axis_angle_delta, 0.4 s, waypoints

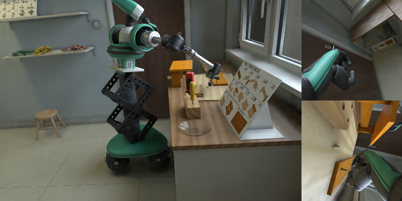R 488 -474 802, 83 14 -54, -17 99 0, 7, tips 18 31 107, 18 63 107, 7 43 74, -10 40 65, -21 39 59. L 467 342 1093, 3 18 -98, -97 25 2, 7, tips 17 -31 106, 18 -63 108, 7 -43 74, -10 -40 66, -21 -39 59. Base. Camera -723 -1641 1291, 45 82 -36, 86 -51 -9

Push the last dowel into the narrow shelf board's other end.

right position: -0.4 -0.1 0.1; rotation: 0.62 0.43 -0.66 8.3; thumb: 0.0 0.0 0.0; index: -0.1 0.0 0.0; middle: 0.0 0.0 0.0; ring: 0.0 0.1 0.0; little: 0.0 -0.1 -0.1
left position: 0.0 0.0 0.0; gripper: 0.7; index: 0.0 0.0 0.0; middle: 0.0 0.0 0.0; ring: 0.0 0.0 0.0; little: 0.0 0.0 0.0
base: 0.0 0.0 0.0
